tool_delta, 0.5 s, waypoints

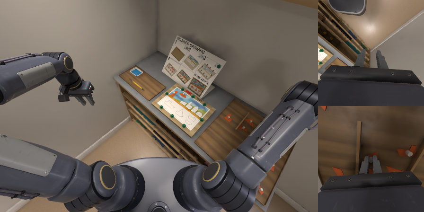R 626 747 295, 0 100 0, -84 0 55, 11. L -337 495 354, -1 100 0, -100 -1 0, 30. Base. Head 0 56. Camera 768, 0 83 56, 100 0 0

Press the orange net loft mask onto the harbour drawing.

R500501489500500500489 L500500500500500500500 B500500500 E500500
